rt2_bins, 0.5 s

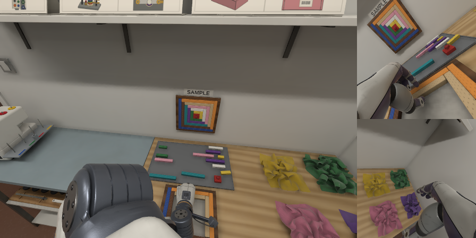R 595 35 522, 0 0 -100, 100 0 0, 96, tips 15 -12 123, 21 106 124, 4 106 125, -13 107 122, -28 104 102. L 333 366 37, 25 30 -92, -59 -71 -39, 13, tips 15 -27 125, 15 -67 125, 7 -43 74, -10 -40 66, -21 -40 59. Base. Camera 95 75 738, 42 70 -58, 86 -52 0

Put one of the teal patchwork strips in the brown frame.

0 128 128 128 128 128 128 0 128 128 128 128 128 128 128 128 128 128 128 128 128 128 128 123 142 146 122 134 129 221 128 128 128 128 128 128 128 128 128 128 128 128 128 128 128 128 128 128
